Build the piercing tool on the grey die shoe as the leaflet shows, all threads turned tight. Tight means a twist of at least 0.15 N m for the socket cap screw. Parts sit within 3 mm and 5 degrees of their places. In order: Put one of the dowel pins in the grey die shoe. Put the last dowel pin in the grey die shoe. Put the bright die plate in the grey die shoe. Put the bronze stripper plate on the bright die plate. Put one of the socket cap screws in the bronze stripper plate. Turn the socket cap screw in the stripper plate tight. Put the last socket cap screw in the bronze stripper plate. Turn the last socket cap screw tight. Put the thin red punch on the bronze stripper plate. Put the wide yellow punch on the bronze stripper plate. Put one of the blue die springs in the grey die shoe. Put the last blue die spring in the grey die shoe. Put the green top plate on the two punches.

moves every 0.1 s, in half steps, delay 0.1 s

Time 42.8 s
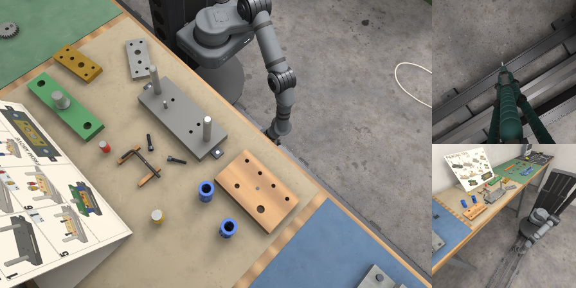C567 R557865386459589481424478561010e576746421

R498492501
hold
R500500500
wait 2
R502500499
hold
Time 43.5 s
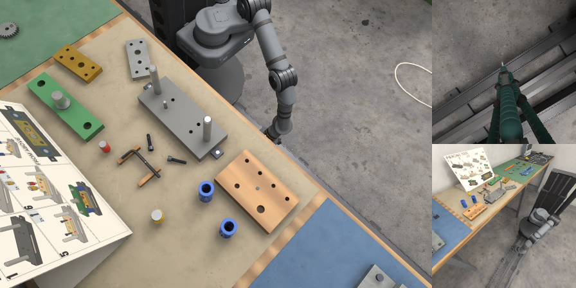C567 R556864386459589481424478561010e576745421

hold
hold
R501486496499502498500
R502470493497506497500
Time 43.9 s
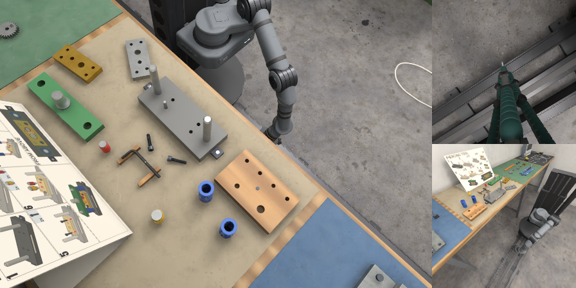C567 R557863385459589481424478561010e576744421

R505454490494510496500
R506438485492514494500
R506420481488520489500
R508410479487526485500
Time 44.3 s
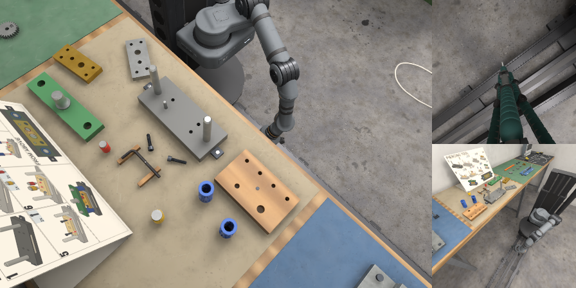C567 R558850382463590479430487570010e574731422

R509402476484530482500
R508398474483534480500
R508396474482538477500
R510398473481540475500
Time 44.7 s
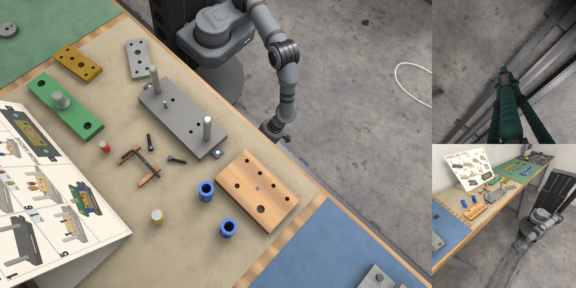C567 R560828377472593475449508586010e568710426

R510398472483542474500
R510398472485542473500
R510398473484544472500
R510396473484544470500e473414521
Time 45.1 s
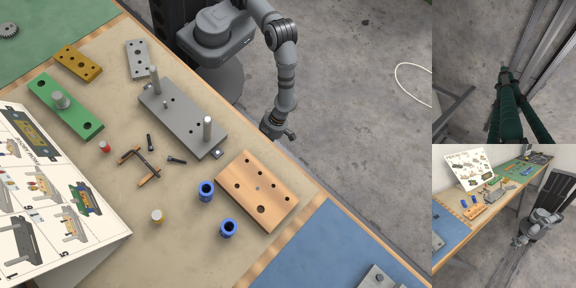C567 R562805371484594470483527595010e561692430

R510396473486544469500e477418518
R510398472489544468500e475428519
R511398471491542467500
R511396471491540467500
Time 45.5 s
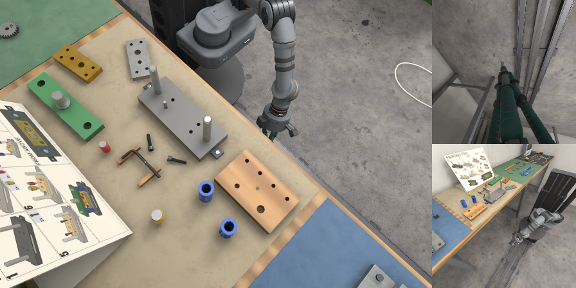C567 R564782365496593464522536591010e556675435

R510398473494538468500
R510396473494536470500
R510398473495534472500
R510402473496530476500
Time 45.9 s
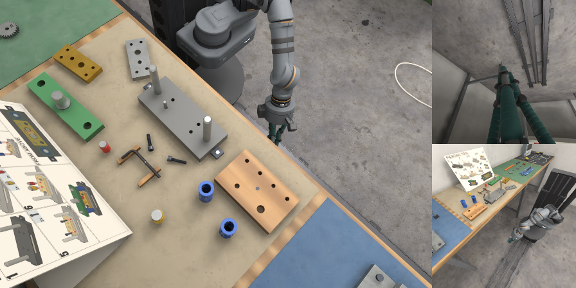C567 R567759360506591459554531578010e552664441

R509412476499524479500
R508424479499518484500e494484508
R506438481498512488500e496492506
R506450485499510490500
